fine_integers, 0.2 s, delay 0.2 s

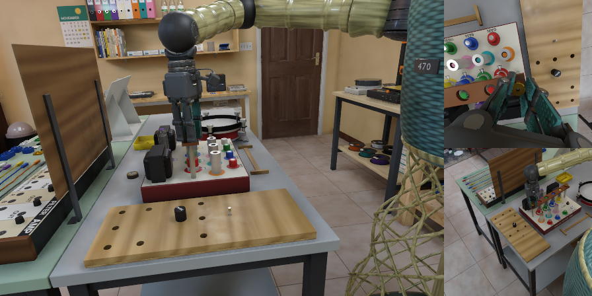R 687 -132 176, -1 0 -100, 45 89 0, 21. Base. Camera 658 527 361, -7 -94 -33, -99 10 -6
68743,-13202,17611,-7250,-30498,-18,2132,0,0,0

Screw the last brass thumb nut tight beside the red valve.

68762,-13244,17677,-18783,-25158,99,1602,0,0,0
